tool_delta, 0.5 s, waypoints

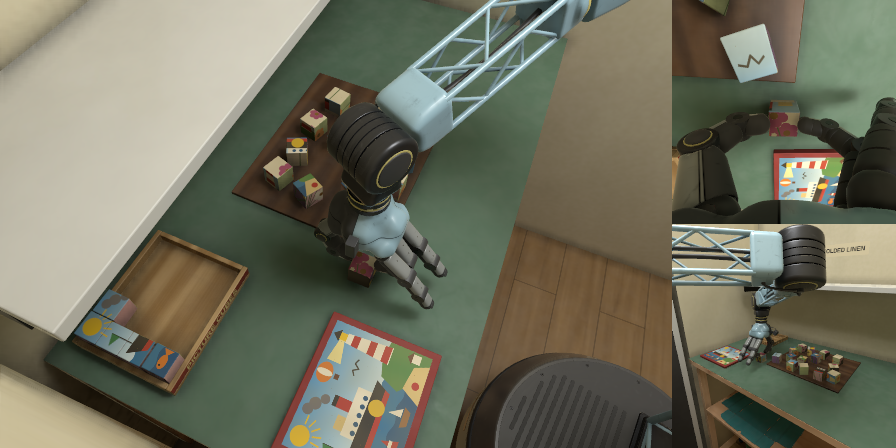R 57 700 372, 3 100 -2, 91 -4 -42, 33, tips 0 -29 157, 30 120 162, 0 27 159, -30 117 163. Camera 738, 1 84 54, 100 -1 0

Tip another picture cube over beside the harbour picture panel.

R499503493499502498497t500501501i500498502m500498500r500493505
